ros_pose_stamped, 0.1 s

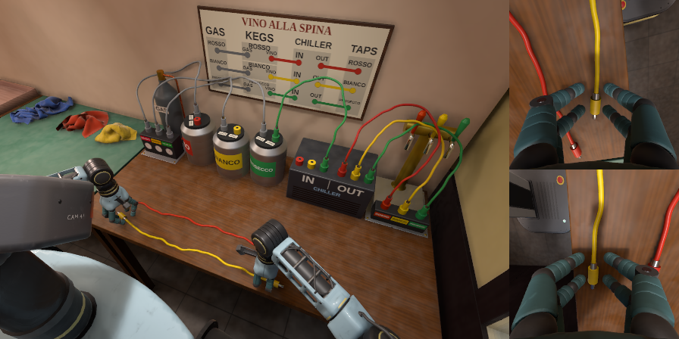R 365 -164 33, 0 0 -100, 100 4 0, 25, tips 18 -21 131, 19 21 131, -19 21 131, -19 -21 131. L 386 392 32, 0 0 -100, -97 24 0, 25, tips 19 21 131, 19 -21 131, -19 -21 131, -19 21 131. Base. Camera 48 -255 806, 66 27 -70, 37 -93 -1
right_pose: {position: {x: 0.3651, y: -0.1641, z: 0.0325}, orientation: {x: -0.692, y: -0.722, z: 0.002, w: 0.001}}
right_gripper: {position: 0.0254}
right_thumb: {thumb_x: 0.0185, thumb_y: -0.0206, thumb_z: 0.1313}
right_index: {index_x: 0.0186, index_y: 0.0210, index_z: 0.1310}
right_middle: {middle_x: -0.0186, middle_y: 0.0206, middle_z: 0.1310}
right_ring: {ring_x: -0.0186, ring_y: -0.0208, ring_z: 0.1312}
left_pose: {position: {x: 0.3860, y: 0.3916, z: 0.0320}, orientation: {x: 0.615, y: -0.788, z: -0.002, w: 0.000}}
left_gripper: {position: 0.0253}
left_thumb: {thumb_x: 0.0186, thumb_y: 0.0205, thumb_z: 0.1315}
left_index: {index_x: 0.0186, index_y: -0.0209, index_z: 0.1310}
left_middle: {middle_x: -0.0186, middle_y: -0.0211, middle_z: 0.1310}
left_ring: {ring_x: -0.0186, ring_y: 0.0206, ring_z: 0.1313}
base: {forward: 0.0000, left: 0.0000, turn_left: 0.000}

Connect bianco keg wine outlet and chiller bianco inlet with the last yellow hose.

right_pose: {position: {x: 0.3643, y: -0.1644, z: 0.0162}, orientation: {x: -0.687, y: -0.726, z: -0.002, w: -0.001}}
right_index: {index_x: 0.0186, index_y: 0.0210, index_z: 0.1311}
right_middle: {middle_x: -0.0186, middle_y: 0.0205, middle_z: 0.1310}
right_ring: {ring_x: -0.0186, ring_y: -0.0210, ring_z: 0.1314}
left_pose: {position: {x: 0.3853, y: 0.3911, z: 0.0152}, orientation: {x: 0.622, y: -0.783, z: -0.002, w: 0.001}}
left_gripper: {position: 0.0254}
left_thumb: {thumb_x: 0.0186, thumb_y: 0.0206, thumb_z: 0.1317}
left_index: {index_x: 0.0186, index_y: -0.0213, index_z: 0.1311}
left_middle: {middle_x: -0.0186, middle_y: -0.0212, middle_z: 0.1313}
left_ring: {ring_x: -0.0186, ring_y: 0.0204, ring_z: 0.1313}
base: {forward: 0.0001, left: 0.0001, turn_left: 0.000}
